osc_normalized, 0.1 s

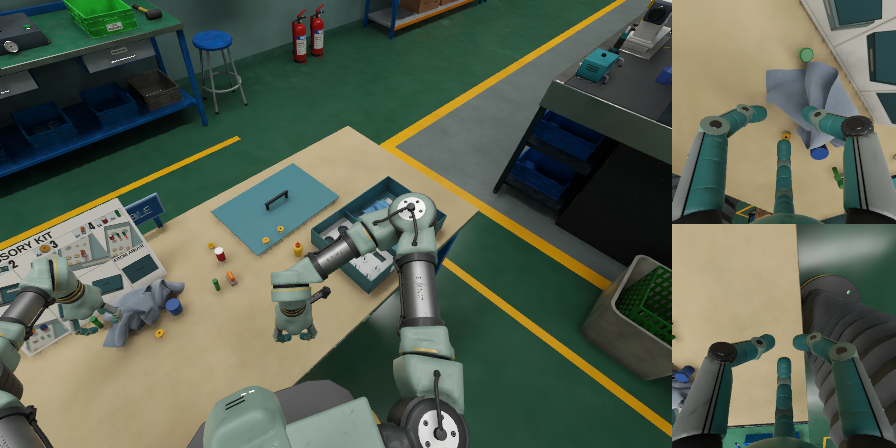R 364 -90 209, 1 0 -100, -98 22 -1, 25, tips 0 -20 147, 17 10 146, -17 10 146. L 599 403 120, -1 -4 -100, 98 21 -1, 46, tips 0 31 147, 27 -15 147, -27 -15 146. Base. Camera 14 -30 1062, 59 -25 -77, -33 -94 5

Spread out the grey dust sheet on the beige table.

[0.000, 0.000, 0.000, 0.000, 0.000, 0.000, 0.65, 0.000, 0.000, 0.000, 0.000, 0.000, 0.000, 0.000, 0.000, 0.000, 0.016, 0.010, -0.051, 0.006, -0.001, -0.006, 0.35, 0.000, 0.000, 0.000, 0.000, 0.000, 0.000, 0.000, 0.000, 0.000, 0.000, 0.000, 0.000]
